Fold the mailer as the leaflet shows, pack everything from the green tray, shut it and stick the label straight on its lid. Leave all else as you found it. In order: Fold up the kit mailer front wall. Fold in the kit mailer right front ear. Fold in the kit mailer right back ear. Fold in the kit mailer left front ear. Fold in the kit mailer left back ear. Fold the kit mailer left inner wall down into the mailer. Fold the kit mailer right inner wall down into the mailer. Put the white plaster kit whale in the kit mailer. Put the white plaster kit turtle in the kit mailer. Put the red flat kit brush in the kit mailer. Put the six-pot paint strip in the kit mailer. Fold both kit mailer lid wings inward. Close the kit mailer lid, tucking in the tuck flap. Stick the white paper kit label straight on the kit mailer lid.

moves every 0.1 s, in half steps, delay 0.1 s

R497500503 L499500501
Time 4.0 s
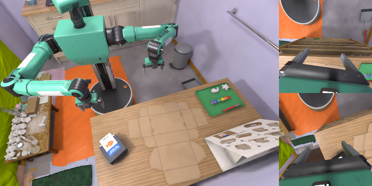C557 R425683344500600500599500516110e334639358 L519683415500600501599500516110e556656496

R497498503 L497498503
R499490501e503488500 L496490502e501486496
R497480500e503476500 L497480500e501472496
R496470502e503466500 L499470501e500462497
R497462503e503458500 L497462503e500456497
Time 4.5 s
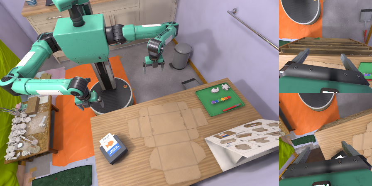C557 R425679344500600500599500516110e334637358 L519680415499600501599500516110e556653495

R499454501e504450501 L497452503e501448496
R499446501e504446501 L497446503e501446493
R497444503e504448501 L499446501e501448493
R497452503e503452500 L499452501e503450494
R496456502e503452500 L497454503e501450496
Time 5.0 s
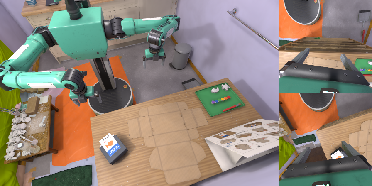C557 R425665344500600500599500516110e334624358 L519666415499600501599501516110e556641495

R497458500e503452500 L496456502e501450496
R499458501e504454501 L497458500e501450496
R497462503e504458501 L499460501e501454496
R497468503e503464500 L497468503e501462496
R497466503e503462500 L497466503e501460496
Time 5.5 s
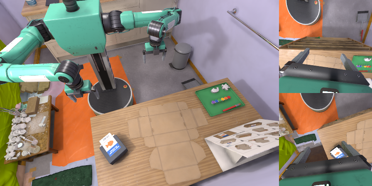C557 R425654344500600500599500516110e334612358 L519654415499600501599500516110e556629495

R499460501e503458500 L499460501e501454496
R496458502e503456500 L497458503e501452496
R496458502e503454500 L496456502e501452496
R497458503e504454501 L496458502e501452496
R499462501e504458501 L499462501e501454496
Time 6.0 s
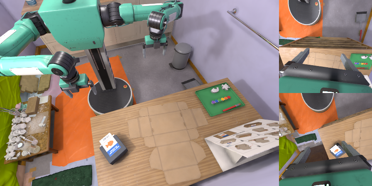C557 R425643344500600500599500516110e334601358 L518643415499600501599500516110e556618495

R499466501e504462501 L499466501e501460496
R497468503e503466500 L497468503e501464496
R497466503e503464500 L497466503e501462496
R496466502e503460500 L496464502e501458496
R496470502e503462500 L496470502e500458497
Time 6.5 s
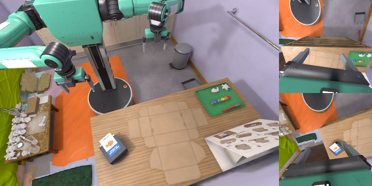C557 R425633344500600500599500516110e334591358 L519633415499600501599500516110e556608495

R496480502e503472500 L499480501e500464500
R497492503e503484500 L499492501
hold
hold
hold
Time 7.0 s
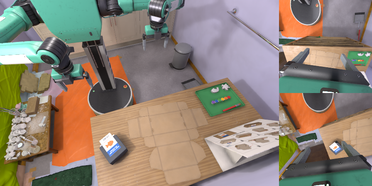C557 R425629344500600500599500516110e334585358 L519630415500600501599500516110e556601496

hold
R515502516511506485490
R536506535524514470500
R557500551540524458500
R570486557554534449500
R572470551558542447500
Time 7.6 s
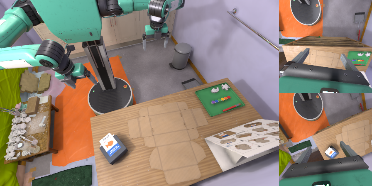C557 R433629351520597516598479504100e332593358 L519629415499600501599500516110e556601496

R567454539559544449500
R561440519561546453500
R552434501563550457500
R543430482564552461500
R533428463567552464500
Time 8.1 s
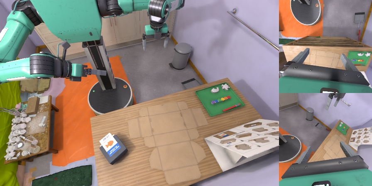C557 R451616358570558541570454445100e328614359 L519629415499600501599500516110e556601496

R521434444568552466500
R510442429568552469500e481532510
R498452415567554474500e475518507
R488464403567556476500e471508506
R476480395568554478500e462490504
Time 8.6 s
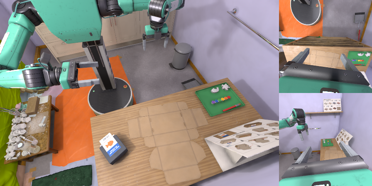C557 R457599341597512519520491403100e322625362 L519630415499600501599500516110e556602496

R466494391568552481500 L497500503
R459508402561548485500
R459520417553542489500
R456528426550540489500
R446542422555542490500e486330498
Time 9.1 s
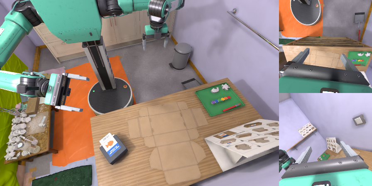C557 R449599314597497475479548415100e310611362 L519629415500600501599500516110e556602496

R433556416560546492500e502356507
R419580417566550495500e515382511
R408596426569554498500e521396513
R401610443571554499500e531406514
R399620463572554500500
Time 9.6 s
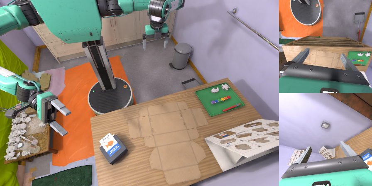C557 R429617291577517438458586471100e308576363 L519629415499600501599500516110e556602496

R396628485572554503500
R398630506573552506500
R412612520561544506500e566434516
R428586530548534506500e533470508
R438576536546530506500e507496501
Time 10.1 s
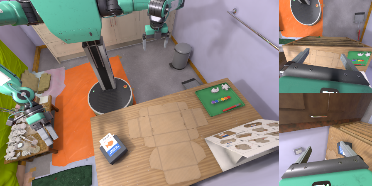C557 R402648287543560433461579547100e320557367 L519629415499600501599500516110e556602496

R436576542546530506500e497506497
R432576555547530507500e477520496
R430574566550532510500e449548492
R421574588559534515500e422578492
R410574607566538519500e406602497
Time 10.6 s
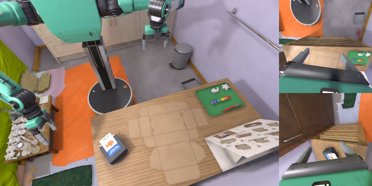C557 R383668300520588457477548585100e313563366 L519629415499600501599500516110e556602496

R418558604559534518500e419596503
R437538586548524516500e448574504
R463518553529514510500e473542503
R487506521e492516500
Re501506499
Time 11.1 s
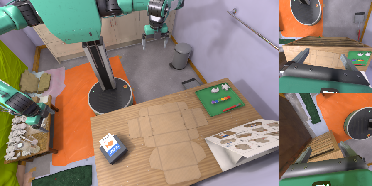C557 R365681323501600499497501600100e295583367 L518629415500600501599500516110e556602496

R499502501
R497502500500500500500
hold
L499502501
L501504501499500501500
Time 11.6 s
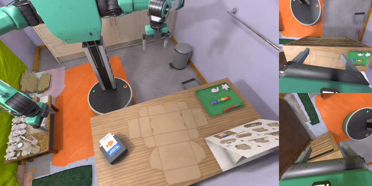C557 R365681323500600500497500600100e295584367 L519629415499600501599500516110e556602496

L501506501500500503500
L503510500499500504500
L504512498499502504500e499508499
L507514498499502507500e499516499
L508516497498502509500e497514500
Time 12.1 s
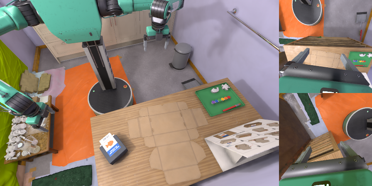C557 R365681323500600500497500600100e295584367 L520631414496600500599504515110e555604497

L508522497498502509500e497516503
L507524495499502510500e499520501
L507528493498502511500e497524497
L504530490496504513500e497524500
L502534489496506513500e497528500
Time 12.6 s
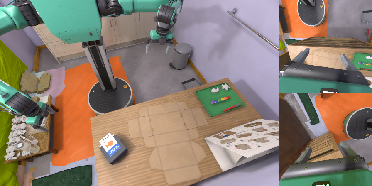C557 R365681323500600500497500600100e295584367 L522637412487599499598513513110e554611499

R497500503 L502538486496506513500e495532493
L498540482495508514500e495534490
L493544478494510516500e495536488
L489548474494510516500e493542483
L484548470492512515500e492544476
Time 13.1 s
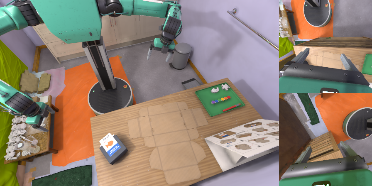C557 R365681324500600500497500600100e295584367 L523648407472596496596528505110e552622498

L477550466491514516500e491540471
L471552461491516516500e492538464
L464550457491518516500e490542457
L456550453489520515500
L449550449491522513500e487540443
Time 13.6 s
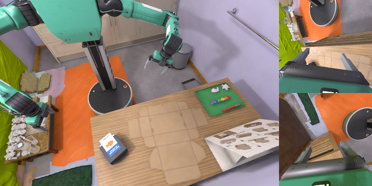C557 R365681324500600500497500600100e295584367 L516662396457590495590542489110e549635490

L445546445489524512500e486536434
L439542443488526511500e485534430
L432540441486526509500e483530426
L427536440488528508500e481522419
L424534440488530505500e480514415
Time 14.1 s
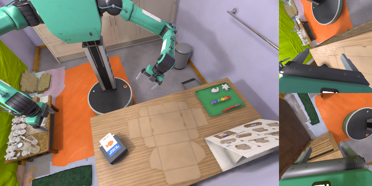C557 R365681324500600500497500600100e295584367 L501674380446584498579550464110e545645473

L424530440487532502500e480506412
L425526443487532499500e480500412
L425522446486532498500e480492412
L431518449486532495500e478486413
L436516451485532492500e475480414
